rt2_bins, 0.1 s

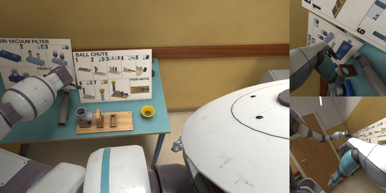R 186 -75 1003, -52 79 -32, 70 61 38, 119, tips 21 -14 152, 30 130 154, 6 130 154. L 697 550 919, -1 58 -82, -100 -4 -1, 56, tips 21 -6 153, 21 -110 154, 8 -54 93. Base. Camera -41 171 1803, 57 -11 -81, -12 -99 5

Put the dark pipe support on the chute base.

0 128 128 128 128 128 128 0 128 128 128 128 128 128 128 128 128 128 131 122 128 128 128 147 128 126 128 128 130 128 128 128 128 128 128 128
